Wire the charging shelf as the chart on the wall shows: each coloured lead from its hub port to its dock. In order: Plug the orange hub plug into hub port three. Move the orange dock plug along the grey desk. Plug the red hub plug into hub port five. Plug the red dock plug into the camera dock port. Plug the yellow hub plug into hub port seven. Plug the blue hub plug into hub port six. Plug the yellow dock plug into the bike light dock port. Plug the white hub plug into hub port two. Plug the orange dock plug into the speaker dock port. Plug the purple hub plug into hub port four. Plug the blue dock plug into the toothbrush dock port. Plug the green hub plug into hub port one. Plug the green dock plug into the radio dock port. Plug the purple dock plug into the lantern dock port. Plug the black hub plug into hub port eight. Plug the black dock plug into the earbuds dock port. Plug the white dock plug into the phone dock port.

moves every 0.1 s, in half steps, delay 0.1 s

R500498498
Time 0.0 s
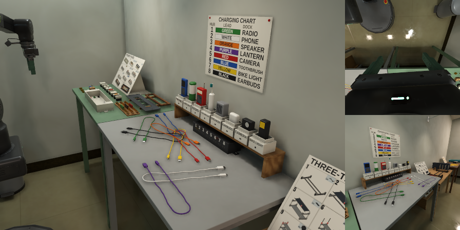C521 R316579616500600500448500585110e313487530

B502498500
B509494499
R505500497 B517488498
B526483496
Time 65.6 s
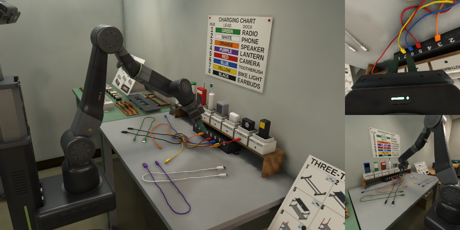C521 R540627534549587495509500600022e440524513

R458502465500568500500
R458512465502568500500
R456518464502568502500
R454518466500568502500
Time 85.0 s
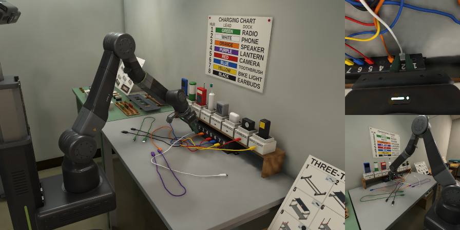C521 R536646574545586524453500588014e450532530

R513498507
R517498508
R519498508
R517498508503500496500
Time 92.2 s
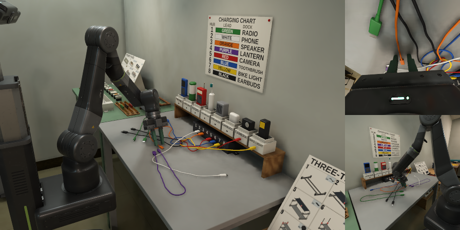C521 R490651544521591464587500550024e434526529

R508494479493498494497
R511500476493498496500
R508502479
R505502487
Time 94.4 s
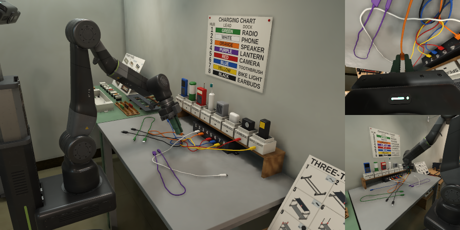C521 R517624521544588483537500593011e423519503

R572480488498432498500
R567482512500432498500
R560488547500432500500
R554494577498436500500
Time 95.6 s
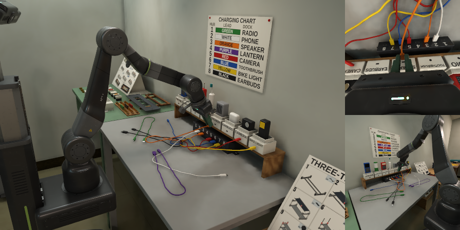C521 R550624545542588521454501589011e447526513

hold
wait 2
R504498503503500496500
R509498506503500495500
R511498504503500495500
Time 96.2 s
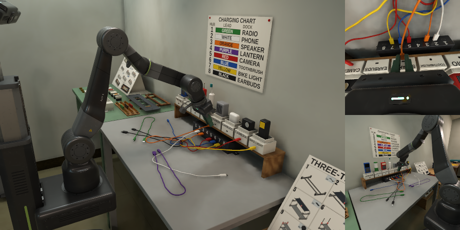C521 R551624545544587522454500589011e447527513

R509498504
R509498506
R511498506
R514498509
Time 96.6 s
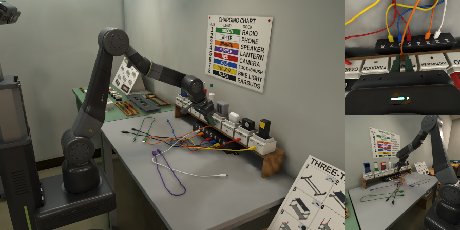C521 R552624546544587523454500589011e448527514

R516498510
R517498508501500496500
hold
hold
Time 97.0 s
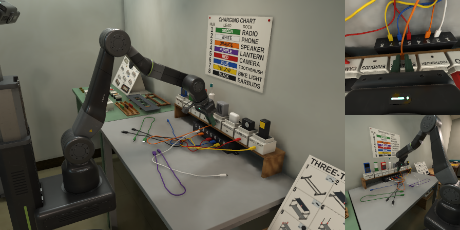C521 R553624546544587522454500589011e449528514

R505498503
R500498500
R498498500
R496498497
hold
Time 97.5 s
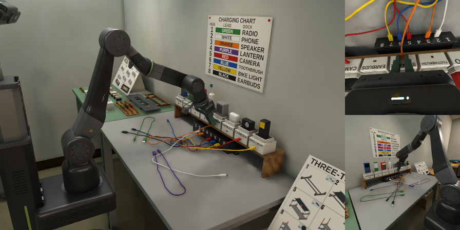C521 R553624546545586523454501589011e449527514

hold
R498498500
R500498500500500500510
hold
hold
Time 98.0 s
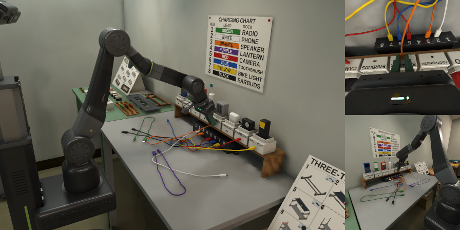C521 R553624546545586523454500589021e449527514

hold
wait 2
R487480493
R470466486500496500507
R443478478500480498500
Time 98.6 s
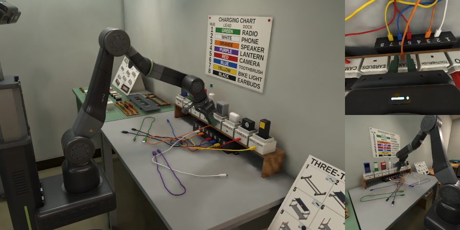C521 R552622546545586523453501588021e445525512

R421502475502462498500
R410518471503452496500
R406528470503448496500
R404534472505446497500
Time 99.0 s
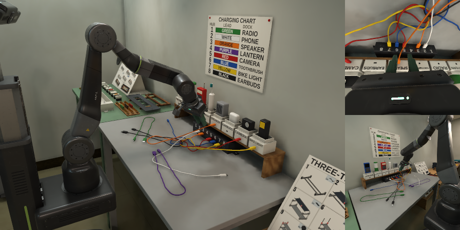C521 R534623540538585537430501571028e434521504

R404534472504444499500
R404534472504442499500
R402534471504442499500
R402534469504444501500
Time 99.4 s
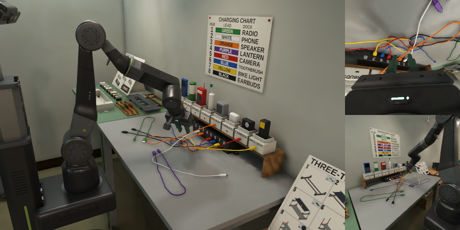C521 R514631534521583552407501536028e430520499

R403534467504444501500
R405534468504446501500
R410532471504450503500
R433522478504462503500
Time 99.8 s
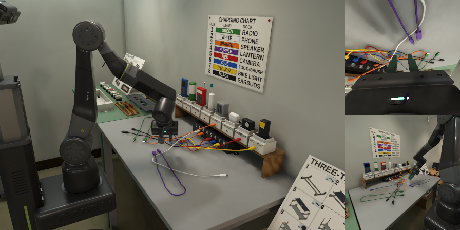C521 R493638527499581559400501496028e432520497

R458514485502476502500
R479508492500488502500
R491504496500494502500
hold
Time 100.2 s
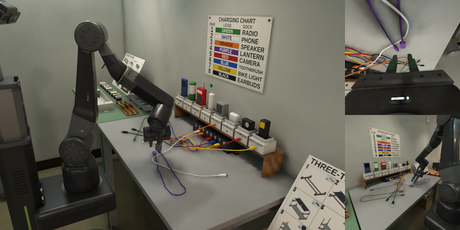C521 R485641524489580559402500480028e433521497

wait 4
R500500502
hold
R500500502
hold
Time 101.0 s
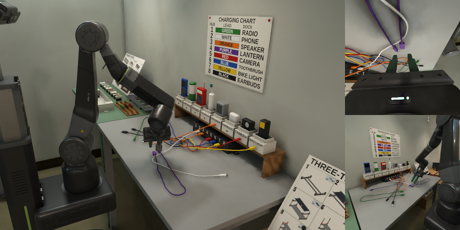C521 R485641524488580559402500480028e434521497

hold
R498512502498500500497
R496524501496500499497
R496534501
R498538502498500500500
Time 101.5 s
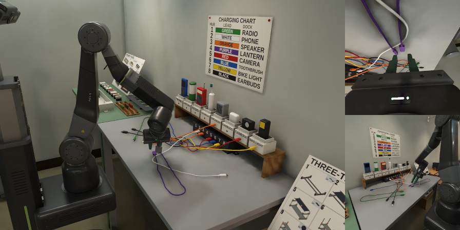C521 R484646524488581558402500480028e437522498

R500532500
R498522500
R498510500
hold
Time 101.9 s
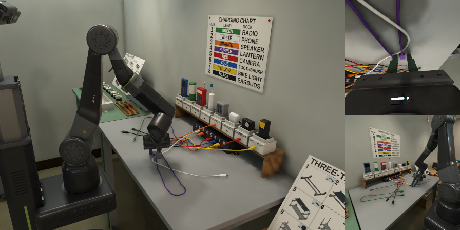C521 R484651524488581557402500480025e442523498

R498502500500500500475
hold
hold
hold
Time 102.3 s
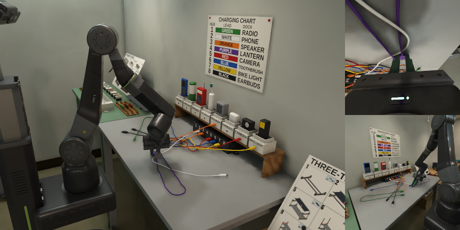C521 R484651524488581558402500480015e443523498

hold
hold
hold
hold
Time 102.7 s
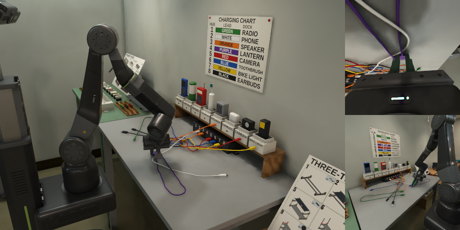C521 R484651524488581558402500480015e443523498

hold
R500478502
R501454506498502500500
R512436523498514500500
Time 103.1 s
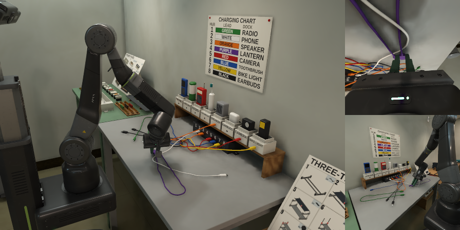C521 R485646525488581557402500481015e437522498

R526432544498526500500
R536436563498536500500
R544446574498544500500
R554452575498550500500
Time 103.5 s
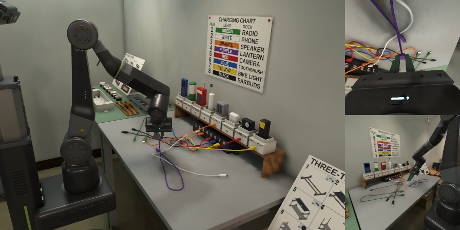C521 R492633537503583556400500506015e423519499

R563456568498556500500
R572462558498560500500
R580468547498562500500
R586476536500564498500
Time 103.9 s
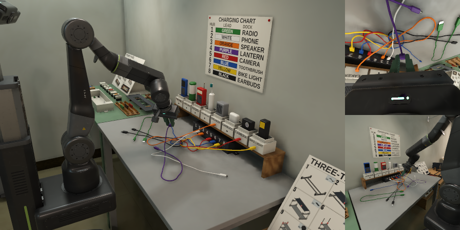C521 R507624550526584548412500548015e421519501

R588482527500564498500
R586486520500560498500
R580486517500556498500
R561490513501542496500
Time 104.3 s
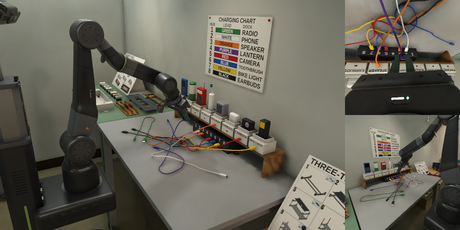C521 R526620556545584532443500582015e428520508

R540494506501528496500
R518498500500514498500
R506500499
hold
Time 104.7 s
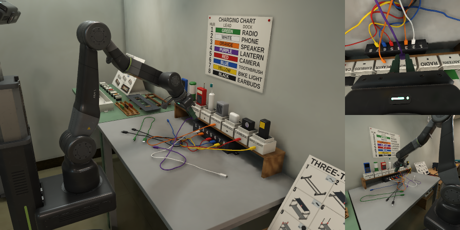C521 R531620557550583526453500589015e431521510

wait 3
R498500498
hold
R498498498
R498498498
hold
hold
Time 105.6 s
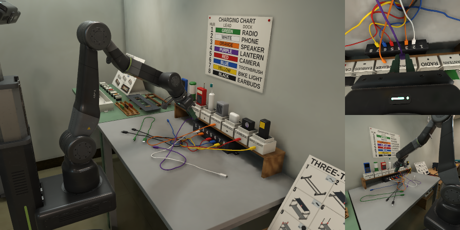C521 R531620557550583526453500588015e431521510

R498504500e500508500
R498518500e500520500
R498532500e500534500
R498542500e502542500
R500542500e502542500
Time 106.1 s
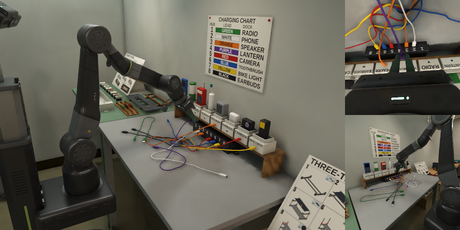C521 R531625557549583526453500588015e431528511

R500532500e498538500
R498516498e496522497
R498502498
hold
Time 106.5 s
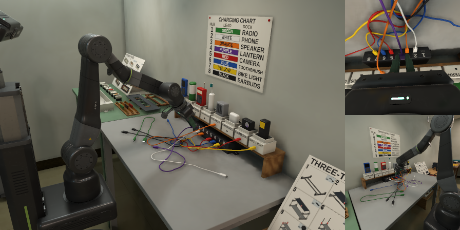C521 R531631557550583526453500588015e431533510

hold
hold
R510512500500500498500
R524524501503500495500
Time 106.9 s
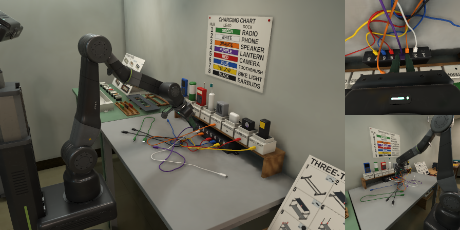C521 R532631557550583526453500588015e432533511

R536538501504502493500
R538544502504502493500
R530542502503500495500
R520536502
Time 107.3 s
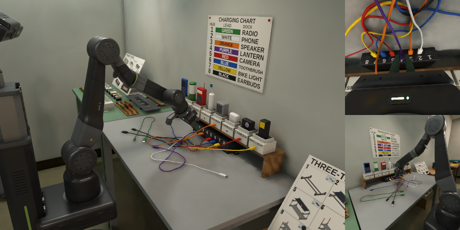C521 R539640557553580528454500589015e441536516

R510528502
R506520501
R502510500
hold
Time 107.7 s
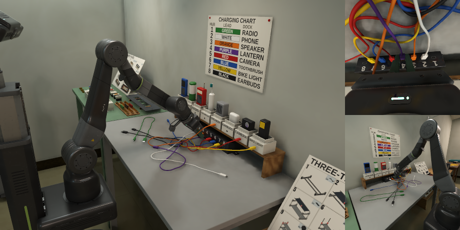C521 R542646558554579528454500589015e445538518

hold
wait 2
R504498501501500496500
R509496504503500495500
R511498506
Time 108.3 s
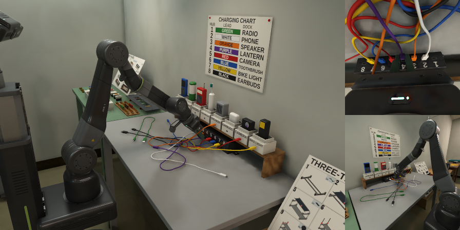C521 R542646558555578528454500589015e446539518

R509498504
R509498504
R513498507
R516498510
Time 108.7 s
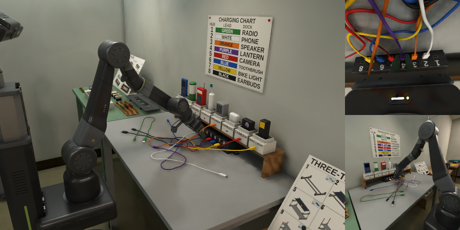C521 R544646559555578529454500589015e447539519

R518498510
hold
hold
hold
